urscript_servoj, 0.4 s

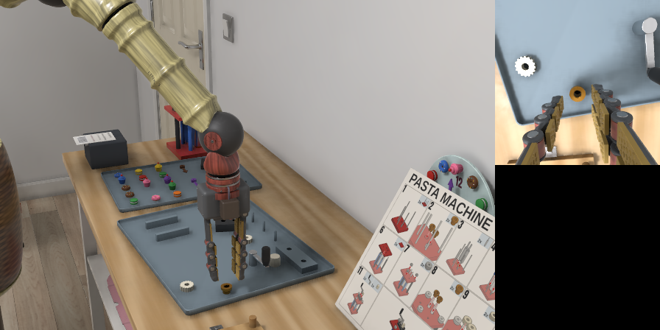R joints 56 44 28 64 0 43 50, 428 -583 62, 0 0 -100, 96 -28 1, 35. Torso joints 311. Base. Camera -209 -1566 745, 54 76 -37, 81 -58 -1
servoj([0.9736, 0.7703, 0.4902, 1.1133, 0.0025, 0.7560, 0.8792])
rq_move(187)
set_torso([0.311])
set_base([0.000, 0.000, 0.0000])

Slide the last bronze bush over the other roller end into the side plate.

servoj([0.9720, 0.7707, 0.4920, 1.1146, 0.0026, 0.7526, 0.8806])
set_base([0.000, 0.000, 0.0001])
